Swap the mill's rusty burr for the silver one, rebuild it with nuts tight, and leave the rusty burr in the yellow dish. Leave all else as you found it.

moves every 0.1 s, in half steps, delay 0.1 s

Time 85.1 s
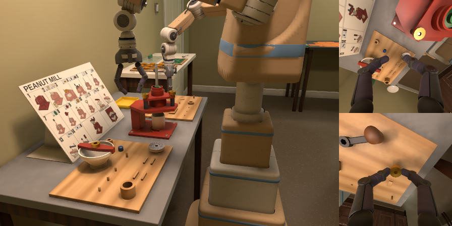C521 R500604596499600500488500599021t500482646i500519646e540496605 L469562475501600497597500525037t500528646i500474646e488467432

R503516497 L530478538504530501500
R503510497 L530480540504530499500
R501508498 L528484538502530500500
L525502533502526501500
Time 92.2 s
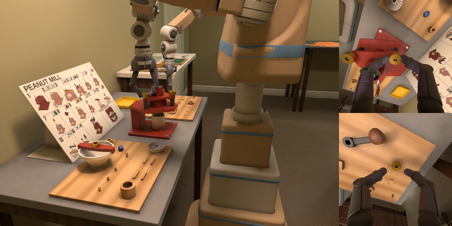C521 R500600595499600500488500599040t500472646i500528647e541493607 L478571489500600500405500469020t500518646i500481646e487480440

L504496499500550500500t500503500i500497500
L503498497500580500500t500504500i500496500
L501498498502602500500
L501498498502610500500e511472510
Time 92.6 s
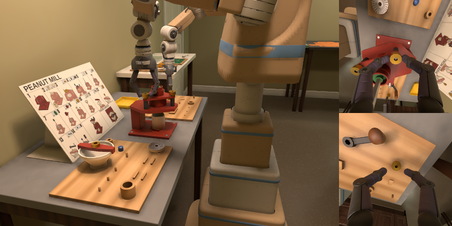C521 R500600595499600500488500599040t500472646i500528647e541493607 L478571489500600500403500523028t500523646i500478646e488477441

L501496496500612500500
L503496495500614502500t500501500i500499500
L501498498500612502500i500499500
L501498498500612500500t500501500
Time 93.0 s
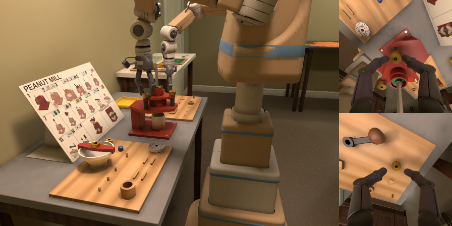C521 R500600595499600500488500599040t500472646i500528647e541493607 L478571489500600500452500588030t500524646i500477646e491471443

L501496498500612500500t500501500i500499500e506494507
L501498498502612500500e500500502
L501498496500610500500e500502502
L501496496500612500500e500502502
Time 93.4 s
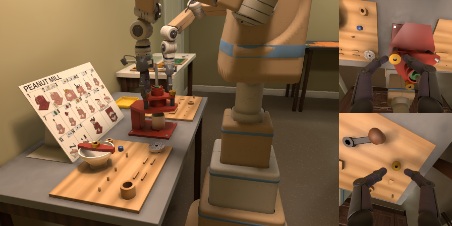C521 R500600595499600500488500599040t500472646i500528647e541493607 L478571489500600500532500595032t500525646i500476646e492469444

L503498497500612500500e498506500
L506498499500614500500
L506500499500612500500
L504498499500610500500t500503500
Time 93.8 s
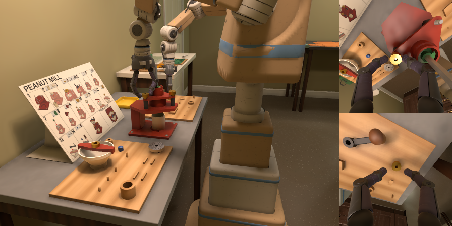C521 R500600595499600500488500599040t500472646i500528647e541493607 L478571489500600500592500540032t500524646i500476646e493468445

L501498498500604500500
L501498496502566500500
hold
L501498496500504500500t500499500
